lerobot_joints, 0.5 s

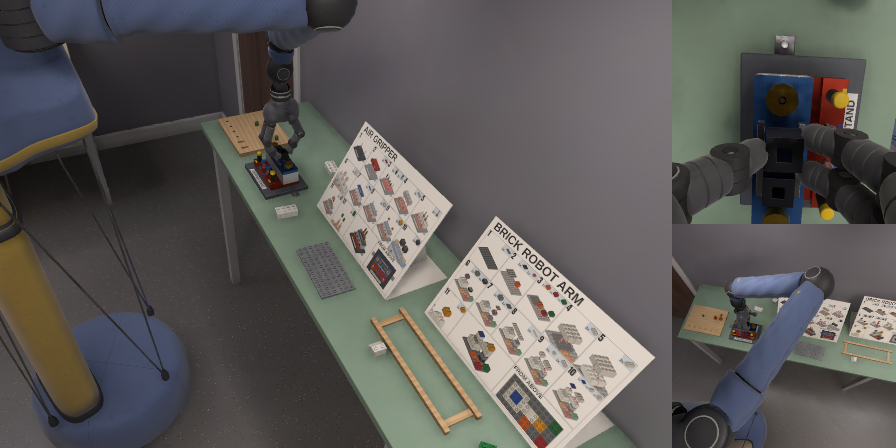R joints 97 43 -123 113 -62 -7 -5, 654 -257 118, -1 0 -100, -95 30 0, 23, tips 0 -23 176, 15 22 178, -15 22 178. Torso joints 912. Base. Camera -206 -1364 1004, 54 54 -65, 73 -69 4
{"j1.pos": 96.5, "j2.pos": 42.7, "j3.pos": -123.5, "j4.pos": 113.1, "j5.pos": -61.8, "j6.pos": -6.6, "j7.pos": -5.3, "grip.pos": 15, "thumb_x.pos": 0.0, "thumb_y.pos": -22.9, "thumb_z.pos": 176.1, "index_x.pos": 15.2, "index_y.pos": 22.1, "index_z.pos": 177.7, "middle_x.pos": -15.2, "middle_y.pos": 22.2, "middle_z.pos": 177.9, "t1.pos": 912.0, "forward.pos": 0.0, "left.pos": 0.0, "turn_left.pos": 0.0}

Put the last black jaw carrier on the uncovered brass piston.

{"j1.pos": 95.7, "j2.pos": 43.5, "j3.pos": -122.6, "j4.pos": 109.8, "j5.pos": -61.1, "j6.pos": -0.4, "j7.pos": -8.2, "grip.pos": 5, "thumb_x.pos": 0.0, "thumb_y.pos": -9.4, "thumb_z.pos": 171.1, "index_x.pos": 15.2, "index_y.pos": 12.0, "index_z.pos": 174.4, "middle_x.pos": -15.2, "middle_y.pos": 10.4, "middle_z.pos": 174.0, "t1.pos": 912.0, "forward.pos": 0.0, "left.pos": 0.1, "turn_left.pos": 0.0}
